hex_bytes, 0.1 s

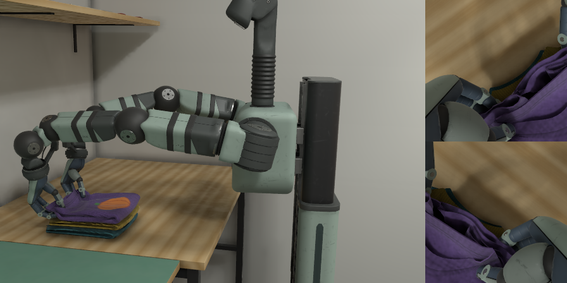R -382 434 1286, 56 71 -43, -74 66 14, 6, tips 12 31 104, 18 49 106, 3 50 105, -11 50 102. L -406 431 1175, 68 71 18, 74 -66 -15, 6, tips 13 -31 103, 17 -50 105, 3 -50 105, -10 -50 102. Base. Camera 497, 0 20 98, 100 -2 0

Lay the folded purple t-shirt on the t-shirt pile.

8047ED7FA800800800D2D8007C180380083480280083B8048008297FA80480F800800800800CAE7FE83D8017FE7C17FF8017C48008007D27FA800800800
